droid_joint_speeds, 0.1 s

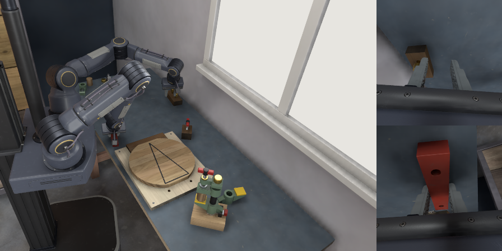R joints -24 67 13 124 3 -16 115, 263 124 18, -2 53 -85, -100 -3 0, 30. L joints 31 71 65 72 -98 97 -57, 593 293 124, 1 37 -93, -100 4 0, 38. Torso joints 582. Base. Camera 229 -1083 1020, 26 74 -61, 96 -27 9

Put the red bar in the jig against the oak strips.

[-0.10, -0.34, 0.04, 0.12, 0.14, 0.19, 0.04, 1.00, 0.10, -0.13, -0.17, 0.15, -0.29, -0.32, -0.54, 0.66, 0.001, 0.000, 0.000, 0.00]
